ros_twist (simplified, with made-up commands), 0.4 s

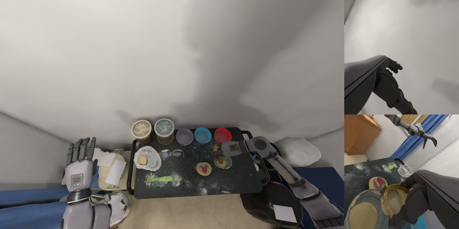R 342 -324 128, 16 23 -96, -2 97 23, 78, tips 15 -1 125, 25 95 127, 5 91 126, -12 43 55, -28 40 51. L 405 291 365, 86 16 -49, -51 20 -84, 96, tips 15 12 123, 26 -105 124, 5 -106 125, -16 -106 122, -40 -102 103. Base. Head -10 58. Camera 228 -12 852, 52 -9 -85, -17 -99 0

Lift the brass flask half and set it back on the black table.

right_twist: {linear: {x: -0.005, y: -0.006, z: 0.006}, angular: {x: -0.36, y: 0.24, z: 0.02}}
right_gripper: {position: 0.063}
right_thumb: {thumb_x: 0.000, thumb_y: 0.000, thumb_z: 0.000}
right_index: {index_x: 0.000, index_y: 0.000, index_z: 0.000}
right_middle: {middle_x: 0.000, middle_y: 0.000, middle_z: 0.000}
right_ring: {ring_x: 0.000, ring_y: 0.000, ring_z: 0.000}
right_little: {little_x: 0.000, little_y: 0.000, little_z: 0.000}
left_twist: {linear: {x: 0.000, y: 0.000, z: 0.000}, angular: {x: 0.00, y: 0.00, z: 0.00}}
left_gripper: {position: 0.096}
left_thumb: {thumb_x: 0.000, thumb_y: 0.000, thumb_z: 0.000}
left_index: {index_x: 0.000, index_y: 0.000, index_z: 0.000}
left_middle: {middle_x: 0.000, middle_y: 0.000, middle_z: 0.000}
left_ring: {ring_x: 0.000, ring_y: 0.000, ring_z: 0.000}
left_little: {little_x: 0.000, little_y: 0.000, little_z: 0.000}
cmd_vel: {linear: {x: 0.000, y: 0.000}, angular: {z: 0.000}}
head: {pan: 0.00, tilt: 0.00}
